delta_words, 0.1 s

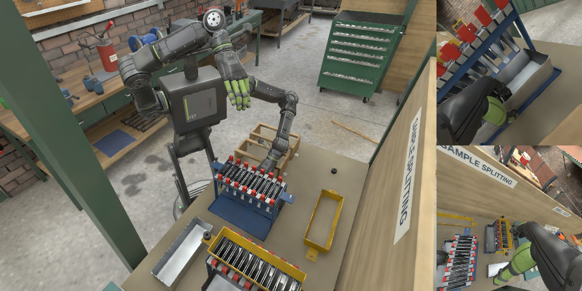R 41 399 681, 0 100 0, 44 0 -90, 96, tips 15 -12 123, 21 106 124, 4 106 125, -13 107 122, -28 104 102. L 170 980 807, -4 100 -5, 73 6 68, 26, tips 15 -26 124, 21 -67 125, 4 -67 125, -13 -68 121, -27 -70 109. Base. Camera 1024, -3 67 75, 100 5 0

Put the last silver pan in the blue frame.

R right 0 tipaway 0t500500500 L right 3 up 42 away 4 tipaway 0 open 1t500501500i500499500m500500500r500501501l500500500 B500500500
